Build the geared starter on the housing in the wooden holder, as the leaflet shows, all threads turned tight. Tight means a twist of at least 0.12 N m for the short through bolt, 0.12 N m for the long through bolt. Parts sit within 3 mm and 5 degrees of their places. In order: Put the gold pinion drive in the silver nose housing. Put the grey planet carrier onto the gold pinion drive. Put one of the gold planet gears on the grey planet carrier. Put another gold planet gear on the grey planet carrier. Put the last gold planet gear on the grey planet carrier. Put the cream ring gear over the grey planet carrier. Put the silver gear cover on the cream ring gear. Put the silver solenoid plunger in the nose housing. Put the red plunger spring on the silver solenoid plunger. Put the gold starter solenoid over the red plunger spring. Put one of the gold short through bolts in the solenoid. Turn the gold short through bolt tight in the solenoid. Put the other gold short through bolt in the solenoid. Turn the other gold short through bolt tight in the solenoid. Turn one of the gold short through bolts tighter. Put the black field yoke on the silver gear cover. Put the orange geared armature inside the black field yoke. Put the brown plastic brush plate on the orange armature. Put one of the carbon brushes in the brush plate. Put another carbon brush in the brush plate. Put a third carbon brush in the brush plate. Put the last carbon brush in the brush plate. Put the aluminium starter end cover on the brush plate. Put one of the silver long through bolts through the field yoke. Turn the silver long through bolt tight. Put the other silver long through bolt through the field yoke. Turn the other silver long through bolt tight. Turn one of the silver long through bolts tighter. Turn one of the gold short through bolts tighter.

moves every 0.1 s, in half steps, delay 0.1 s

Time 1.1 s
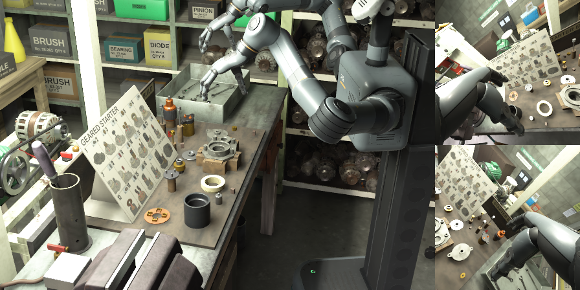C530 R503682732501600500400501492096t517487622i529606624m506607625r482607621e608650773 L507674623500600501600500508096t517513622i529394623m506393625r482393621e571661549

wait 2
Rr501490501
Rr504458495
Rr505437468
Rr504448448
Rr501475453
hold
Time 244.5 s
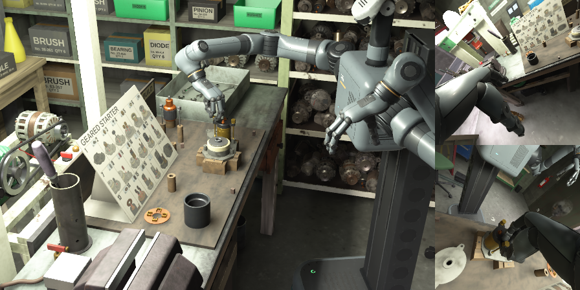C530 R499727688503600497573496432012t517533623i525561625m506561625r487540566e551682749 L584674545500600500600500508096t517513622i529394623m506393625r482393621e661697535

Rt500503501i500501500
Rt500503501
Rt500504500
Rt500504500
Rt500504498i500497499m500498499
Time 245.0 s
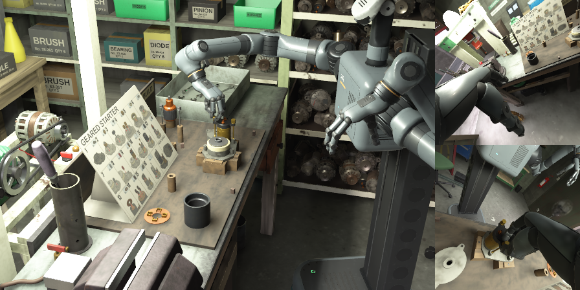C530 R499727688503600497573496432009t517537624i525561625m506563625r487540566e551682749 L584674545500600500600500508096t517513622i529394623m506393625r482393621e661697535

Rt500506498i500496499m500497499r500500497
Rt501507498i500496499m500496499
Rt501508498i500496499r500500497
R500500500500502500500t501509497m500496499r500500497
R500500498500512500500i500496499r500500497
R502500498500528500500t501510497i500495499r500500497
R502500498500560500500m500496498r500500497
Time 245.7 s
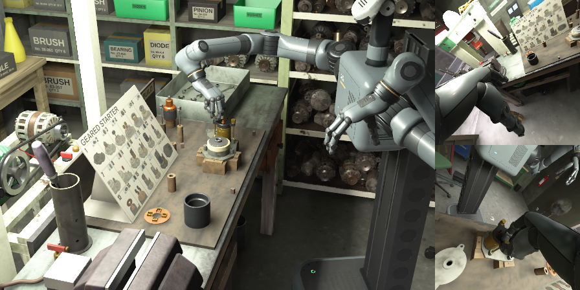C530 R499727688503600497571496429007t517538624i525560624m506561624r487541562e551682750 L584674545500600500600500508096t517513622i529394623m506393625r482393621e661697535

R504498498500590500500t501512496i500494498m500496498e563476570
R504498498500604500500t501513495r500501498
R504500498498606500500r500501498
R502500498498602502500t502513495
R500498498498596502500r500501499
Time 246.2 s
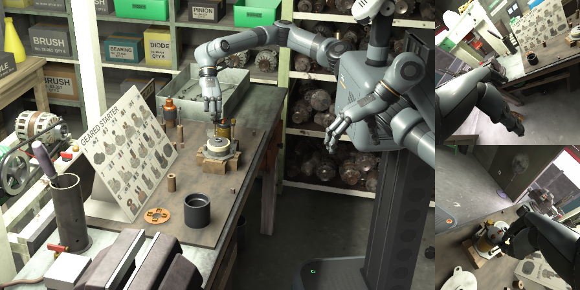C530 R500727688501600497501497400006t516538623i525559624m506560624r487541558e567676765 L584674546500600500600500508096t517513622i529394623m506393625r482393621e661697535

R500498496498590500500m500495498
R500498496498584500500
R498500496498580500500
R498500496498582500500
R498498496500588502500e484526496
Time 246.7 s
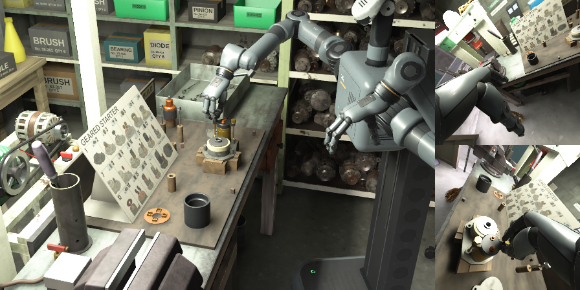C530 R500727687498600498428497431006t516538623i525559624m506560624r487542557e579670772 L584674545500600500600500508096t517513622i529394623m506393625r482393621e661697535

R495498494500596502500
R496498496498602502500
R494498497500606500500
R494498497500608500500e413524434
R494498499502592500500
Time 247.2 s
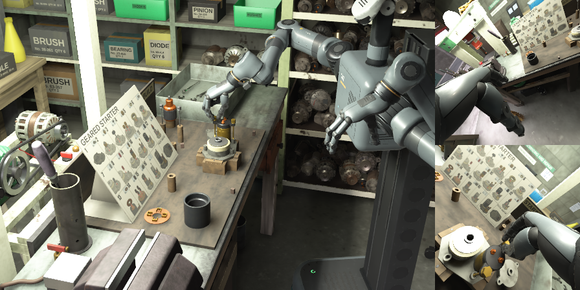C530 R500727686497600500402497522006t516538623i525559624m506560624r487542557e563680762 L584674545500600500600500508096t517513622i529394623m506393625r482393621e661697535

R496498498502566500500e447504449
R496498500502538500500
hold
R498498502502504498500
hold
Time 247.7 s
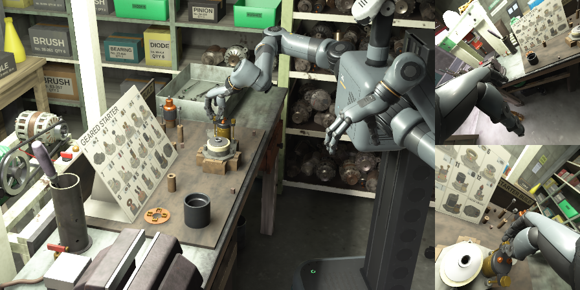C530 R499727686496600502420496560006t516538623i525558624m506560624r487542557e556681755 L584674545500600500600500508096t517513622i529394623m506393625r482393621e661697535

Rt503513496
Rt501506498i500498499m500498499
Rt500499500i500501500m500501500
hold
Rt500499500i500502500m500502500
Rt500499500i500502500m500502500
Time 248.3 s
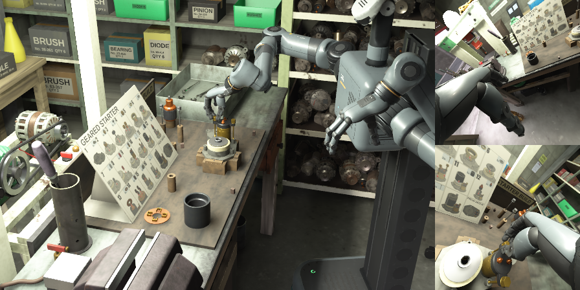C530 R499727686497600503420496560009t515535624i525559624m506561624r487542557e556681755 L584674545500600500600500508096t517513622i529394623m506393625r482393621e661697535

R500500500t500498500i500504500m500504500
Rt500497499i500504500
Ri500502500m500501500
Rt501496500m500499500r500499503
Rr500499505
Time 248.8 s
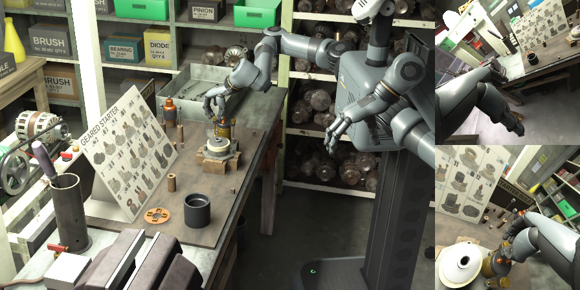C530 R499727686497600503420496560016t515532623i525564624m506565624r487542557e555681755 L584674545500600500600500508096t517513622i529394623m506393625r482393621e661697535

Ri500500501m500500501r500499505
Ri500501501r500499506
R500500500500492500500r500499505
R500500500500482500500
R502500502500454500500r500500502
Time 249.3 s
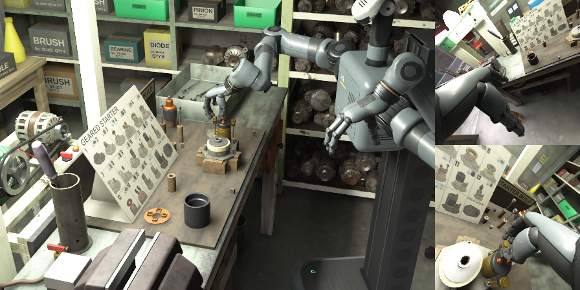C530 R499727686497600503419496558019t516530623i525564625m506565625r487540565e556681755 L584674545500600501600500508096t517513622i529394623m506393625r482393621e661697535

R502500504500420500500
R502498504498400500500
R502498504498394500500e584466560
R502498504498396502500
R500498504498402502500
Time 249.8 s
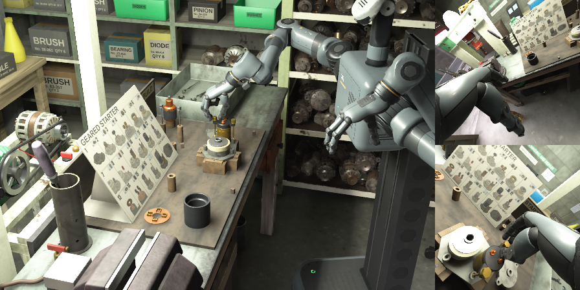C530 R500727687497600500400497491019t516529623i525564625m506565625r487540567e571676768 L584674546500600501600500508096t517513622i529394623m506393625r482393621e661697535

R500498504500408500500
R498500504500412500500
R496498502498416500500
R496498502498416500500
R498498500500414500500
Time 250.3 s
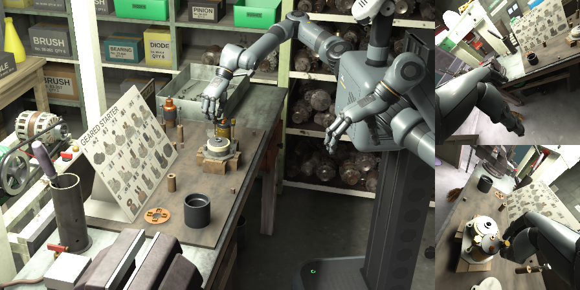C530 R500727687498600498441497420019t516529623i525564625m506565625r487540567e578671771 L584674545500600500600500508096t517513622i529394623m506393625r482393621e661697535

R498500500500408500500
R498500500500400498500
R498500500500394498500
R496500500500392500500
R498500500502400500500e429522424
